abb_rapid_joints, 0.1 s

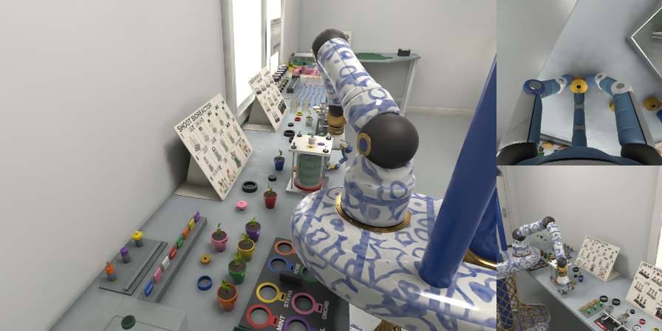R joints 49 60 -29 90 41 40 -115, 243 -477 15, 1 0 -100, 95 30 1, 21, tips 0 -20 146, 16 9 146, -15 8 146. Torso joints 593. Base. Camera 60 607 602, 40 -78 -48, -89 -45 -2
MoveAbsJ [49.4,59.9,-28.7,90.3,40.6,40.4,-115.4], vmax, fine, tool0;
g_MoveTo 20.7;
Set_thumb [0.0,-19.6,145.9];
Set_index [16.1,9.3,145.7];
Set_middle [-14.6,8.4,145.9];
Set_torso [592.8];
Set_base [0.0,0.0,0.0];

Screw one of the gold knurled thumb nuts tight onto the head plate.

MoveAbsJ [47.9,55.1,-31.0,91.8,38.6,43.9,-114.2], vmax, fine, tool0;
g_MoveTo 6.0;
Set_thumb [0.0,-8.1,141.1];
Set_index [1.9,0.9,138.3];
Set_middle [0.2,0.3,138.0];
